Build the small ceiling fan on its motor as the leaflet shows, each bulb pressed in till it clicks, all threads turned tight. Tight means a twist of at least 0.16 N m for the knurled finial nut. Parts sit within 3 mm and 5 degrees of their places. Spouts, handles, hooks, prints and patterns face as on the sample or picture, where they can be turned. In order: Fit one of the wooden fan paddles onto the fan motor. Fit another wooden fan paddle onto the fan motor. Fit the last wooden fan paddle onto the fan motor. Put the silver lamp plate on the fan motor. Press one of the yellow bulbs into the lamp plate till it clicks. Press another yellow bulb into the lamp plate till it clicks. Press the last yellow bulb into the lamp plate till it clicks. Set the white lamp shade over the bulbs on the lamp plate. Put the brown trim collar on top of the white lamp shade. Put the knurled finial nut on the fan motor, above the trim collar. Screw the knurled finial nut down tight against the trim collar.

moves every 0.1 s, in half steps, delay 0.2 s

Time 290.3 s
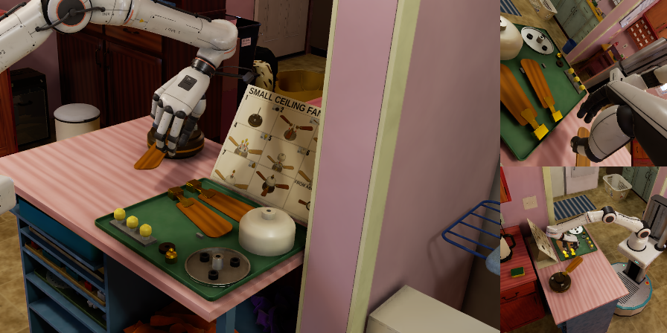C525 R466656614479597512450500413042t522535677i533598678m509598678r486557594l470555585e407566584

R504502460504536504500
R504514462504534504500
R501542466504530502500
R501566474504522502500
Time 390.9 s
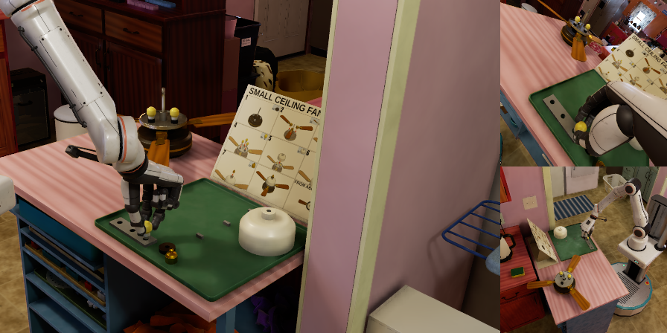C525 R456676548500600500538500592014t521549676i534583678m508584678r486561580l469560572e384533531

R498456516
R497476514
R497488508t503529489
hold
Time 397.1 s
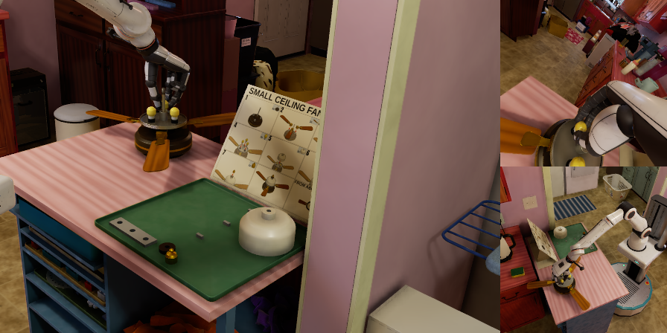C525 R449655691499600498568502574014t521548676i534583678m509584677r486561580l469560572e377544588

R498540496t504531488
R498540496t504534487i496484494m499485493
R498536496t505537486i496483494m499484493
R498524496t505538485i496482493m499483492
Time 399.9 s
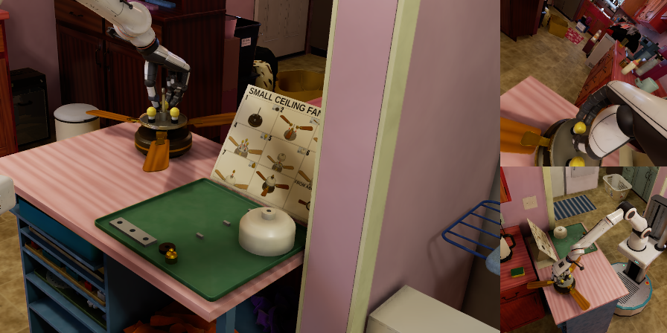C525 R449655691499600498568502574030t521541676i534592678m509592678r486558591l470556582e377544588

Rr500499501l500500501
R500496498t501497500i500503500m500503500
R500480498t501493500i500507500m500507500r500500501
R500460498
R498432498t500496500
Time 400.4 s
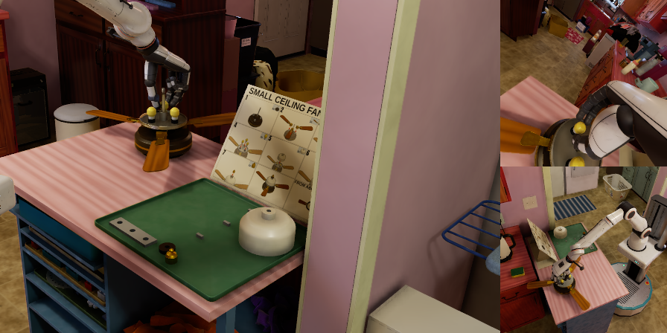C525 R449654691499600498568503574033t521539676i534594678m509593678r486557593l470555584e377544588

R501414494
R510404479500506500500
R520412460500512500500
R532440439500518500500
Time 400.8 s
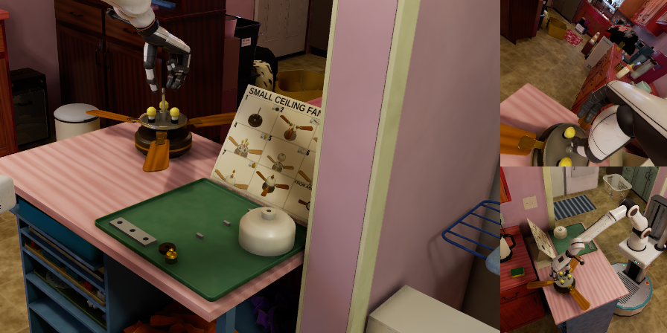C525 R450636689499600498569502572043t521534676i534599678m509599678r486557594l470556584e373539582

R544470420500524502500
R549498410500528502500
R549514408498528500500
R549522408498528500500
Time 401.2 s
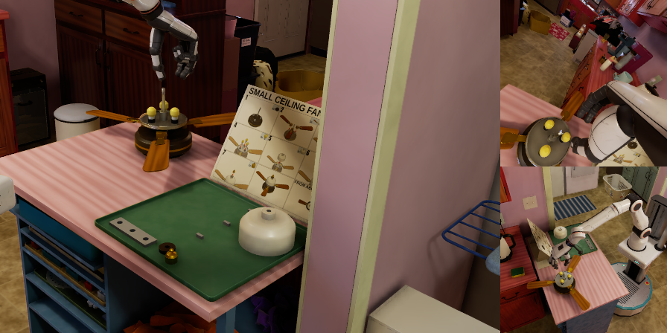C525 R459628673498600500581502559043t521534676i534599678m509599678r486557594l470556584e372534573

R549522410498528498500
R550522407498528498500
R549520408498528500500
R549520408498530500500
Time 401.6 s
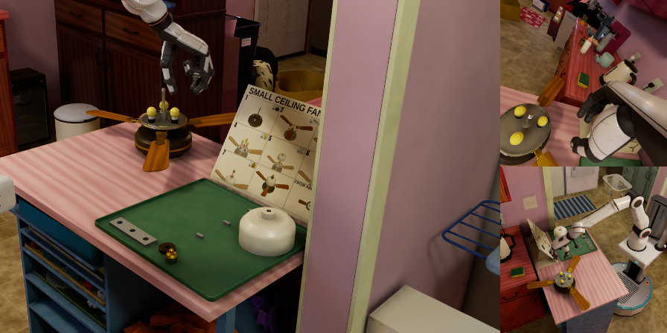C525 R468632656498600500590501543043t521534676i534599678m509599678r486557594l470556584e372532569

R549522408498530498500
R550522407498528498500
R547522408498528498500
R547522408498528500500
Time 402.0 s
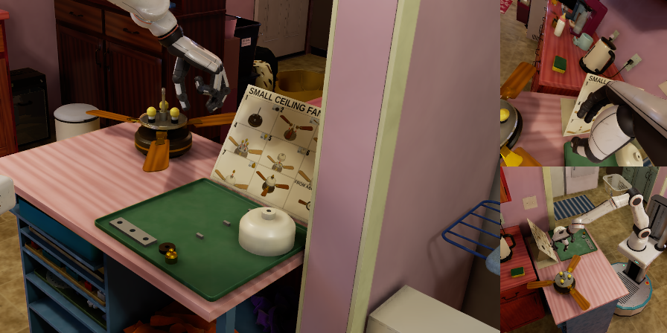C525 R480636636499600501597501522043t521534676i534599678m509599678r486557594l470556584e373532565

R547522410498528500500
R549522410498528498500
R549522408498528498500
R549520410498528498500
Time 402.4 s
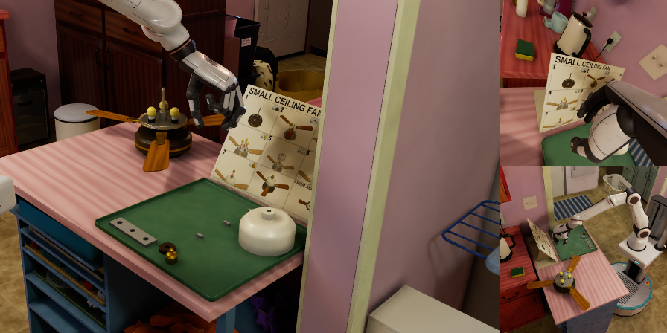C525 R492642613499600501600501498043t521534676i534599678m509599678r486557594l470556584e378533561

R549520410496530498500
R549520408496530498500
R547520410498528498500
R549522410498528498500
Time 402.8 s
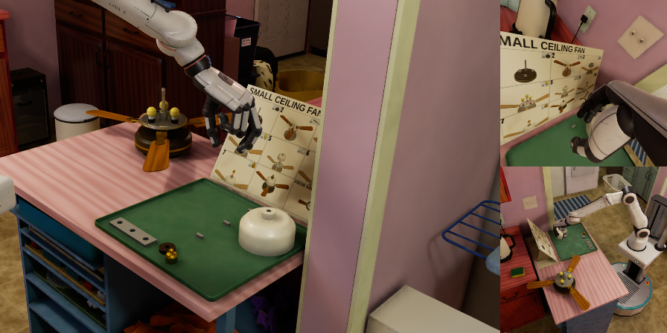C525 R502646596499600501598501479043t521534676i534599678m509599678r486557594l470556584e383534559

R549520410498528498500
R549520410498528498500
R549520410498530498500
R547520416498526498500
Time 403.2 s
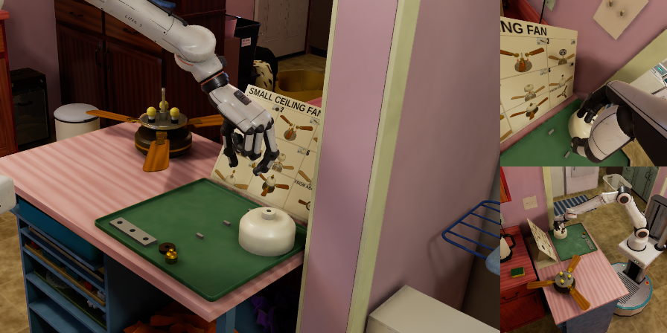C525 R514651574500600501590501457043t521534676i534599678m509599678r486557594l470556584e393540556

R540516426498524498500
R530512441498518500500
R518508464498512498500
R508502483
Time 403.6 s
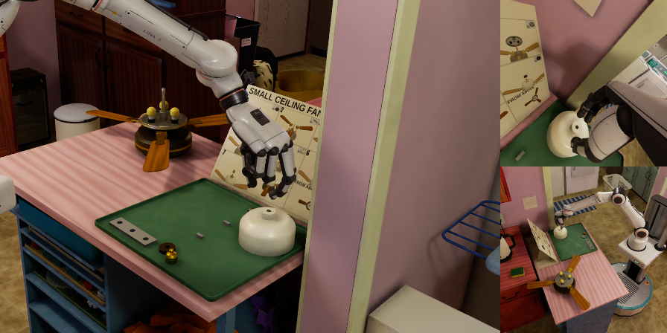C525 R523655557500600501581501441043t521534676i534599678m509599678r486557594l470556584e402545553

hold
R498496502498500500500
R498498502
hold
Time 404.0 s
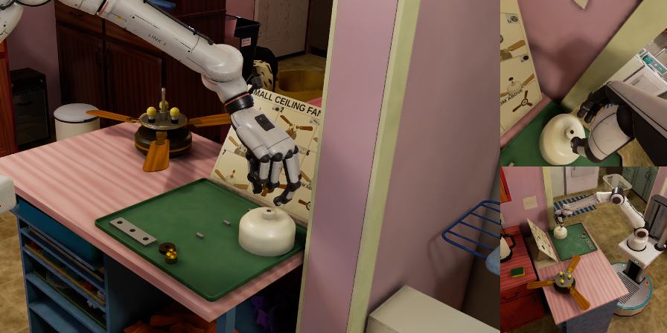C525 R525656555501600501579500439043t521534676i534599678m509599678r486557594l470556584e403546553

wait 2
R496498502
R494498501
hold
R498498500
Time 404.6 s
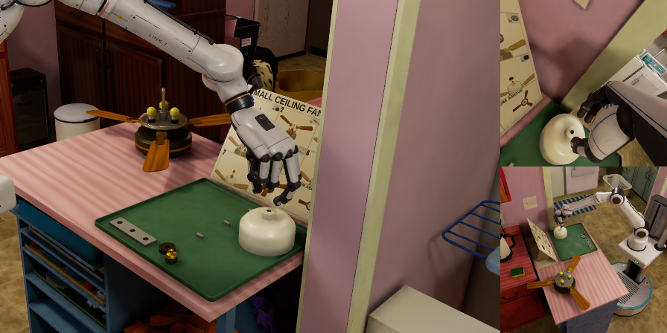C525 R524656556500600500579500439043t521534676i534599678m509599678r486557594l470556584e403546553

hold
hold
R498512500
R500528500
R500540500
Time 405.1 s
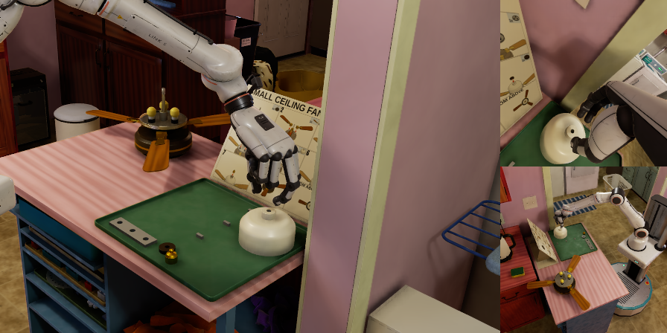C525 R524657556500600500579500439043t521534676i534599678m509599678r486557594l470556584e403547553

R500542500
R498534500
R496524500
R496510500
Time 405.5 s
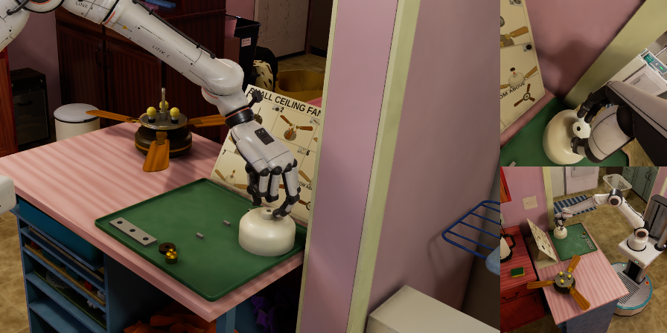C525 R525666556500600500579500439043t521534676i534599678m509599678r486557594l470556584e407550554

hold
hold
Rt500503500i500497500m500497500
Rt500509500i500492500m500491500
Rt500512500i500488500m500488500
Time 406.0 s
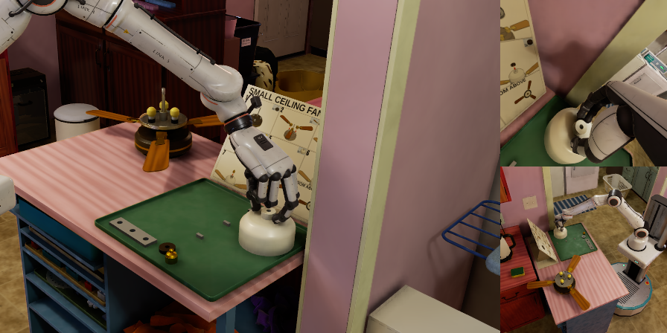C525 R525667556500600500579500439043t521534676i534599678m509599678r486557594l470556584e407551554

Rt500503500i500496500m500498500
Rt501514496i499493498m500493497r500500498l501500499
Rt503528491i498488496m499487494r500500496l501501496
Rt503533488i497484494m499484493r500500496
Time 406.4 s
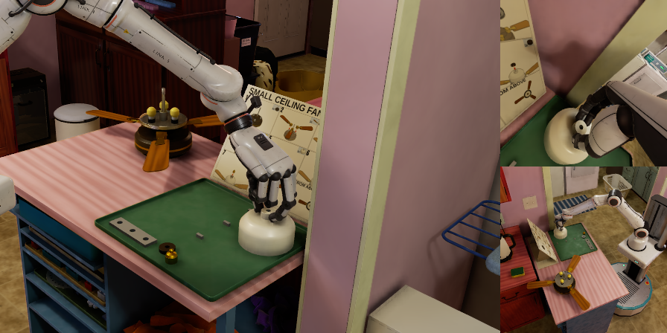C525 R525667556500600500579500439026t522543676i534590678m509590678r486557594l470556584e407551554

Rt502525492i498488496m499488495r500500496l501501496
Ri498487496m500488495r500500496l501501497
Rr500500496l501501497
Rr500501496l500501497
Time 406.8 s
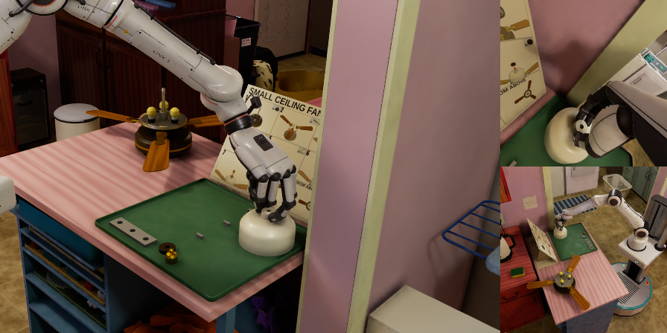C525 R525668556500600500579500439022t522546676i534589677m509589677r486557588l470557579e407551554

R498494500r500501496l500500497
R498482500t502525491m499487495r499501496l500500497
R498464500t502526491i498486496r499501496l500501497
R496446502
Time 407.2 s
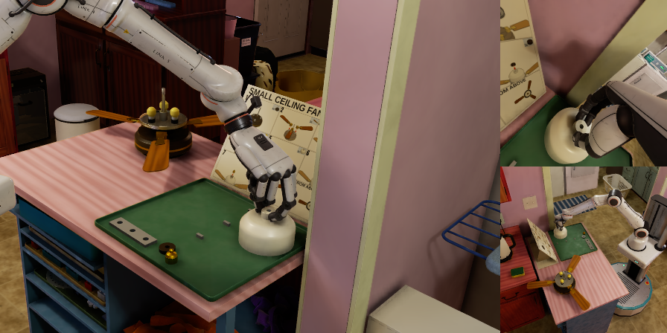C525 R525666556500600500579500439022t522546676i534589677m509589677r486558583l470558575e407550554

R493436505t502529490i497485495m499485494r500502498l500501498
R491444511t503533488i497483494m499484493l500501499
R491462513t504536485i497481493m499482492r500502499
R493482509t504536486r499502499
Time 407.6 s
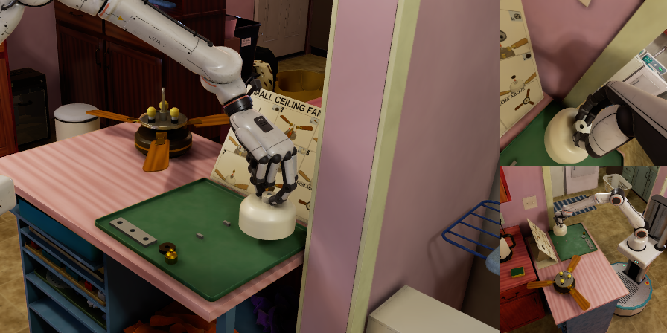C525 R524654557501600500579500439021t522546676i534589678m508588677r486560580l469559573e402546554

hold
hold
Rt503534486i496482494m500483493
R496496502t503533487i496483494m500484493
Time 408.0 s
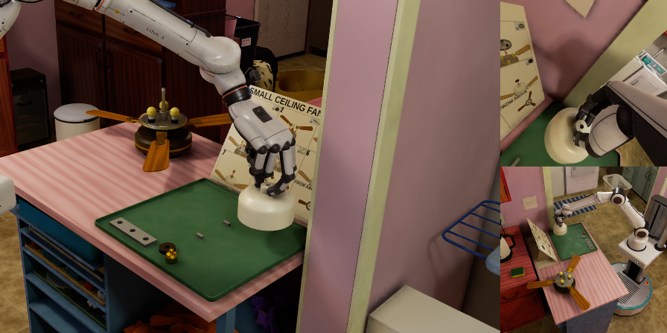C525 R523653558500600500579500439021t522546676i534588677m508588677r485561580l469560572e401545554

R489492513
R479486530t503532488
R467478551500498500500
R455472568
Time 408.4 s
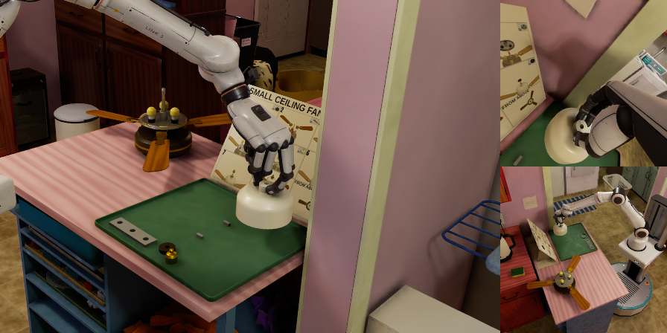C525 R522652560500600500579500439021t522546676i533589678m508588677r485561580l469560572e400545554

R450470577500498500500
R448468581500498500500
R448468581
R445468583500498502500
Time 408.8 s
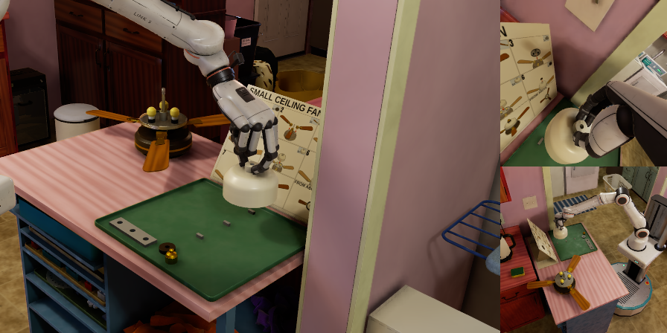C525 R511645578501600500580499440021t522546676i533589678m508588677r485561580l469560572e392539560

R445468583
R445466585502498502500t502531488
R447468583
R447468585500498502500
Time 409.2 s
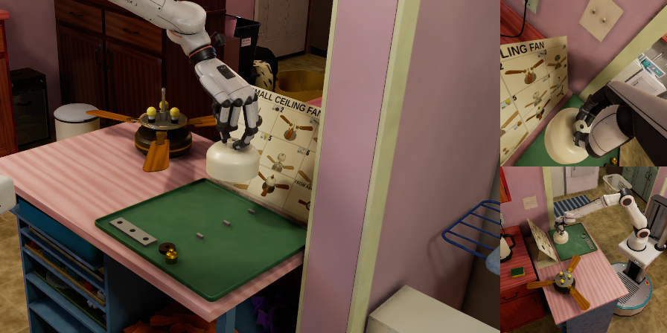C525 R501639594501600500581499441021t522546676i533589678m508588677r485561580l469560572e386537563

R447466583500496502500
R448466581
R445468583
R447470583502498500500
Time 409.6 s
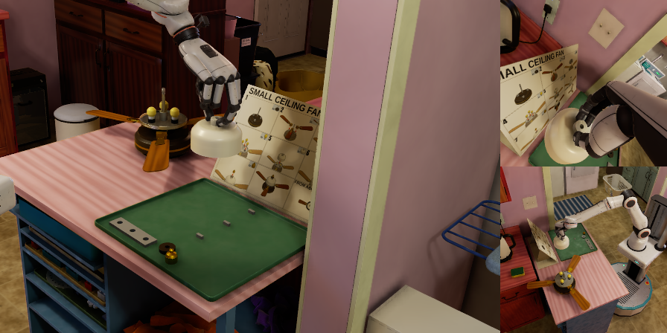C525 R489632615501600500582499442021t521546676i533589678m508588677r485561580l469560572e380536569

R448468581
R448466581500498502500
R447468583500498502500
R447468583502496502500
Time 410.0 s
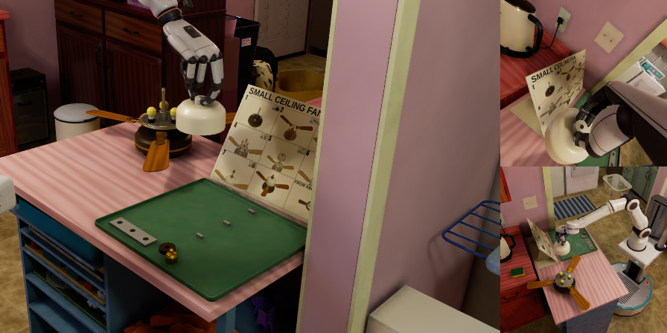C525 R477625634502600500582499443021t521546676i533589678m508588677r485561580l469560572e376537575

R447468583
R450468581
R447468583
R450468581500498500500
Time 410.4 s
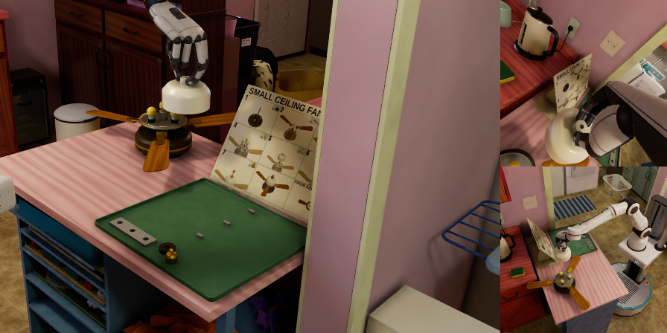C525 R466618653501600500583499444021t521546676i533589678m508588677r485561580l469560572e374540583

R448468581502496500500
R448472581502496502500
R452480576
R459492566
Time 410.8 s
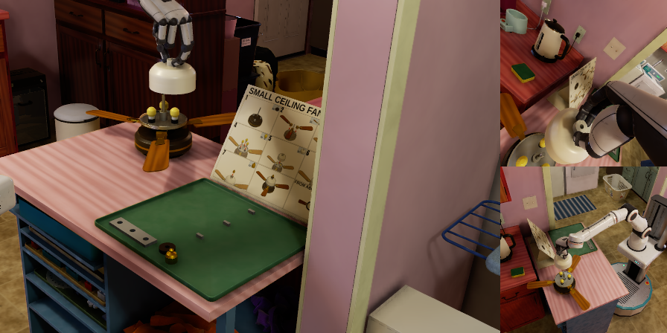C525 R455612671501600500584499446021t521546676i533589678m508588677r485561580l469560572e373546594

R476510540
R491522513502498500500t501532488
R500518500
hold
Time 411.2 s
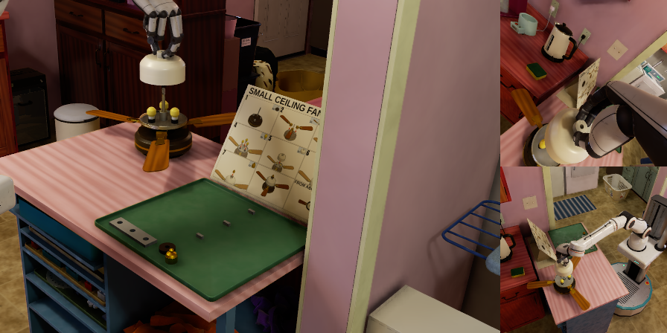C525 R449614681501600500584499446021t521546676i533589678m508589677r485561580l469560572e372553601

hold
hold
hold
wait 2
R500498496
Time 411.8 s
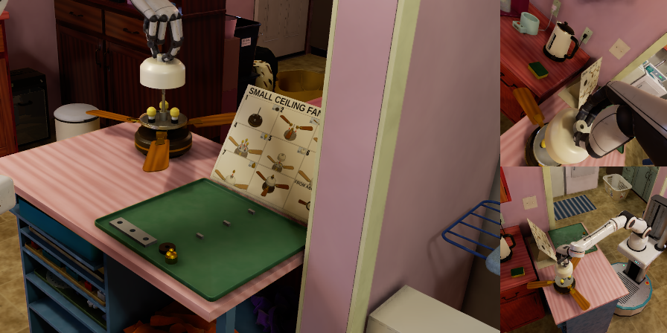C525 R449615681501600501585500447021t520546676i533589677m508589677r485561580l469560572e372552600

hold
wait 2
R500514498
R502534498500500498500
R502546500
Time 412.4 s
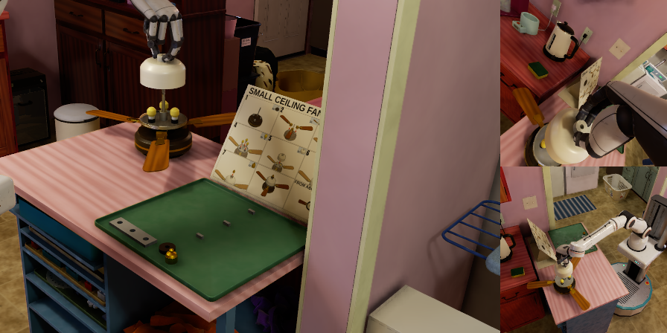C525 R449615681501600501585500447021t520546676i533589677m508589677r485561580l469560572e372552600

R500546498
R498546498
R498544498
R500538498
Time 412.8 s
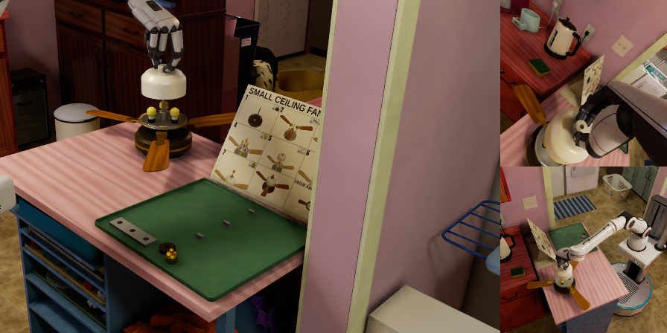C525 R449625681501600501585499447021t520546676i533589677m508589677r485561580l469560572e373553601

R500534496
R498528496
R498518498t503531488
R500508498
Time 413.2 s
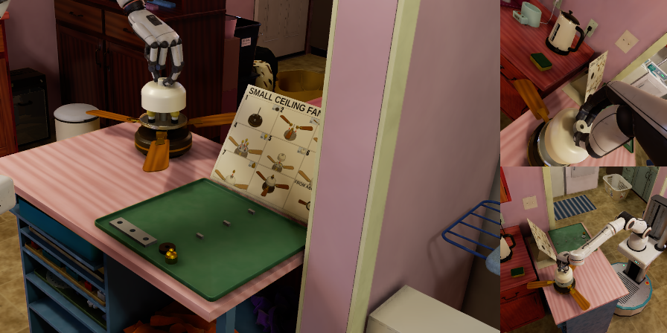C525 R450633681502600501585499447021t520546676i533589677m508589677r485561580l469560572e373554601

hold
hold
hold
hold
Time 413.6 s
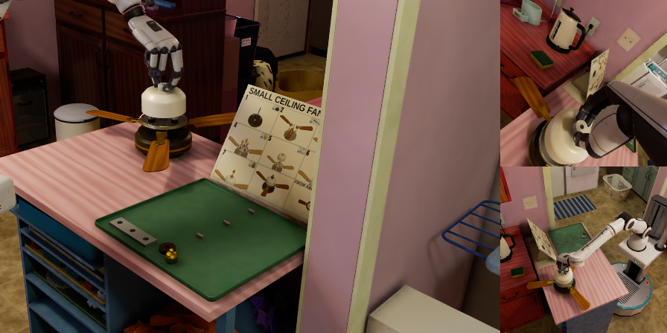C525 R449636681502600501585499447021t520546676i533589677m508589677r485561580l469560572e373554602

R498510498
R500524498
R500530498
R500524498
R498524496
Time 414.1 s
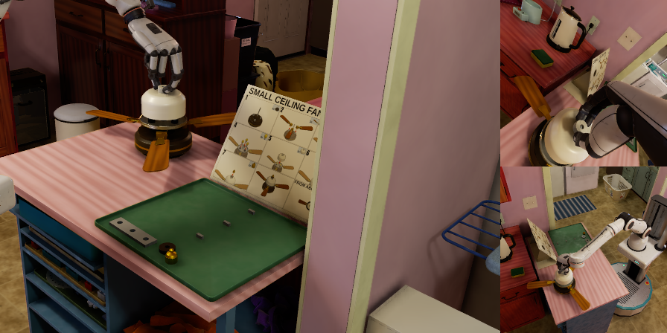C525 R450640681502600501585499447021t520546676i533589677m508589677r485561580l469560572e373555602

R498530496t503533487
R498532496t505535486m500483493
hold
Rt505536486i498482494
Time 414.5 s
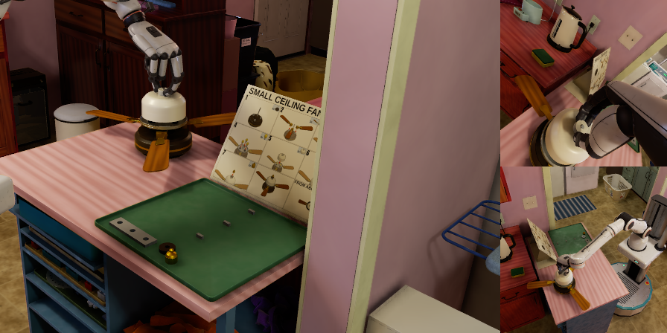C525 R450640681502600502585499447021t520546675i533588677m508588677r485561580l469560572e373555602

hold
R498530498
R498520498
R498506498
R498492498
R498476498
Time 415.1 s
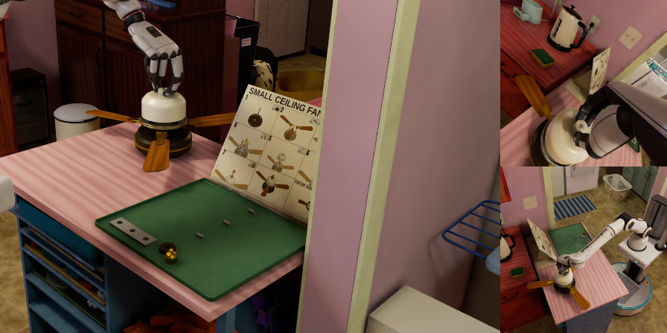C525 R450640681502600502585499447021t521546675i534588677m508588677r485561580l469560572e373555602

R498460496
R498456496
R500464498t504534487i496483495
R500474498
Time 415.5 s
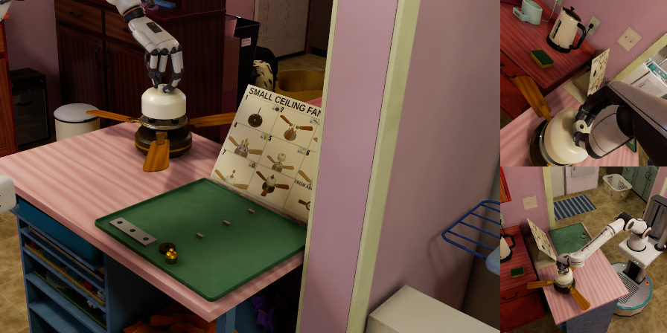C525 R449636681502600501585499447021t521546675i534588677m508588677r485561580l469560572e373554602

R500486498
R500492498
Rt504532488i498483494m500484493
R498498498
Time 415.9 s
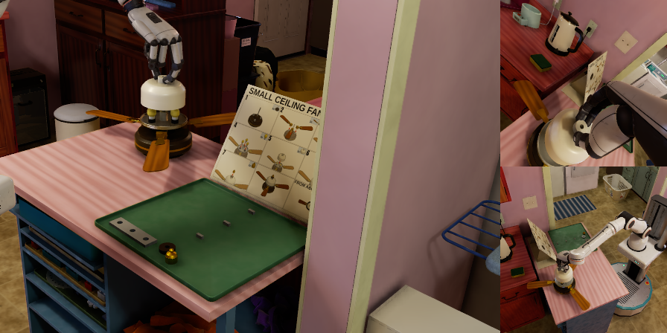C525 R450630681502600501585499447021t521546675i533589678m508588677r485561580l469560572e373553601

hold
Rt503531489i497485495m500485494
hold
hold
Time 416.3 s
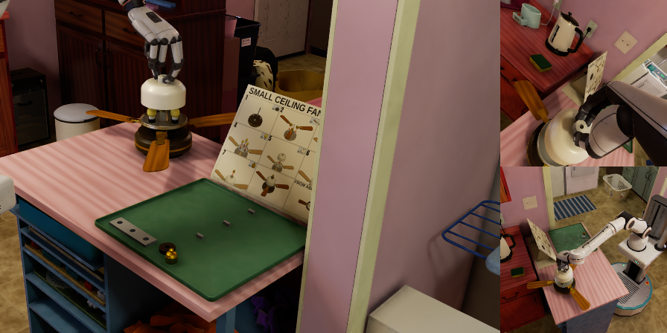C525 R449630681502600501585499447021t521546675i534588678m508588677r485561580l469560572e373553601

hold
R498508498500500498500t503530490
R498518498
R498520498500500498500t503529490i497486495
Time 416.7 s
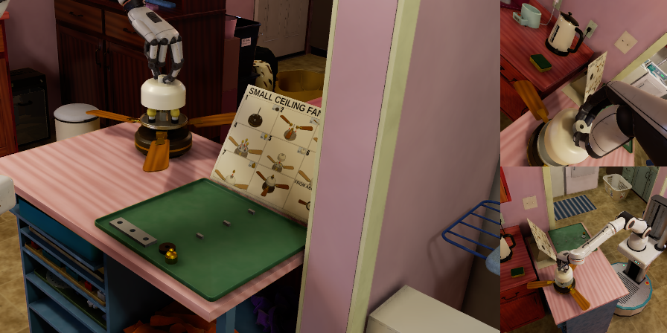C525 R449630681502600501585499447021t521546676i534588678m509589677r485561580l469560572e372553601

R500516498m499486494
R500512498t503528490
R500510498t503527490i498486495
R498506498
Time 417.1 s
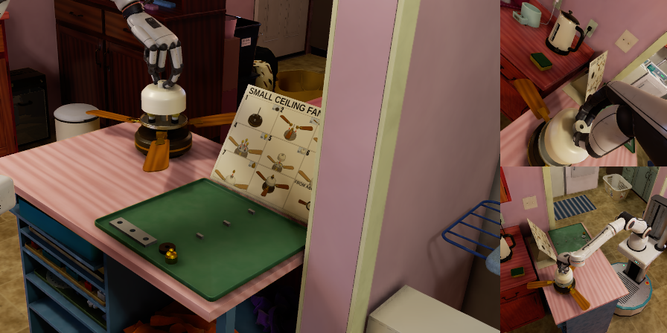C525 R449635681503600501585498447021t521546676i534589678m508589677r485561580l469560572e373554602

Rt503529489i498485495m500485494
Rt503531489
hold
hold
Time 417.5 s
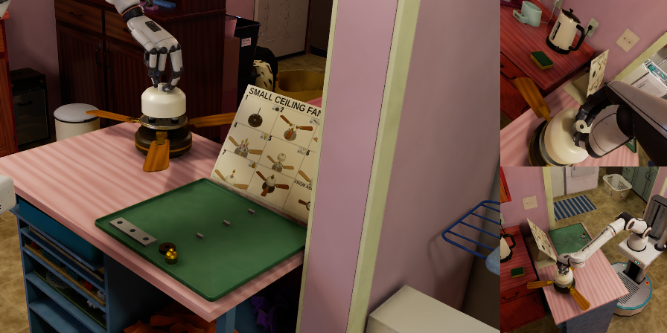C525 R449636681503600501585498447021t521546676i534589678m508589677r485561580l469560572e373554602

hold
R500510498
R500524498t503529489
R500530498
R500524498
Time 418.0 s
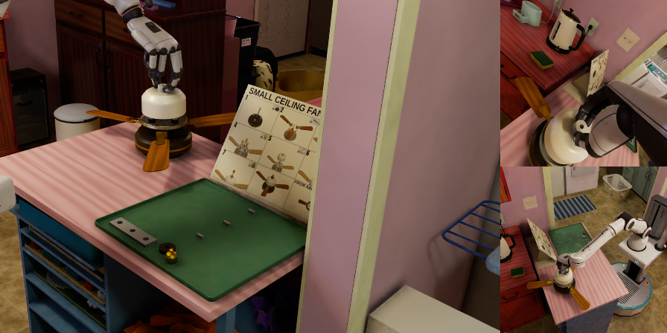C525 R449638681503600501585498447021t521546676i534589678m508589677r485561580l469560572e373554602

R498518496
R498516496
R500508498
hold
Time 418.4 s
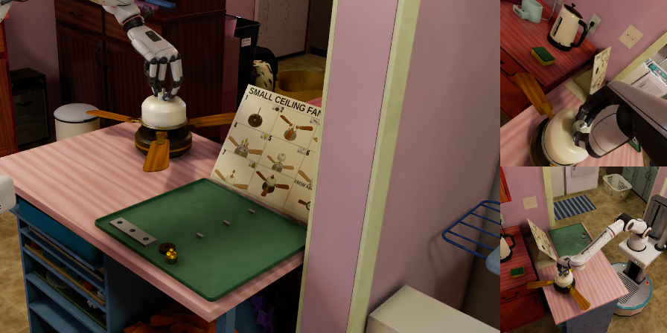C525 R449644681503600501585498447021t521546676i534589678m508589677r485561580l469560572e373555603

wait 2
Rt501515496i498492498m500492497
Rt499500500i500499500m500499500
Rt500499500i500501500m500501500
Rt500499500i500502500m500502500
Rt500499500i500502500m500502500
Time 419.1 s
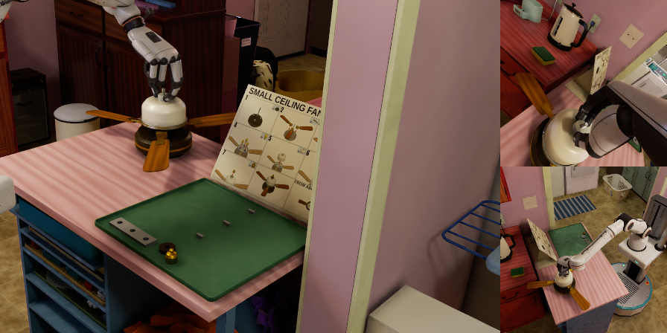C525 R449644681503600501585498447023t521545676i534589678m508589678r485561580l469560572e373555603

Rt500498500i500503500m500503500
Rt500492500i500506500m500506500r500497504l501497503
Rt501491501i499504500m501505500r501496505l500498504
Rt501490501i499503500m501503500r500498509l501497508
Rt501492501r500499506l500500505
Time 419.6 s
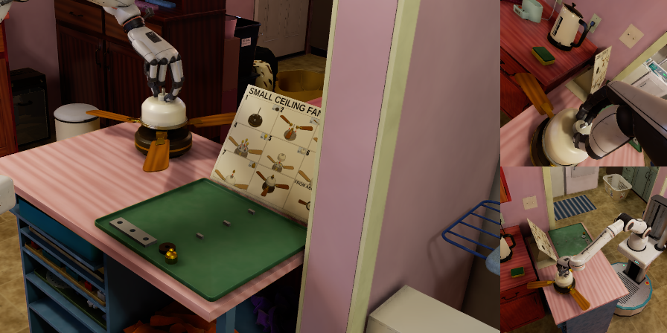C525 R450644681503600501585498447032t521541675i534595678m508595678r486559582l469558574e373555603

R496498498t501493501l501500503
R496486498t500494501r500500503l501500502
R498470498r500500503l501500502
R500454498t500503500r500500503l500500502
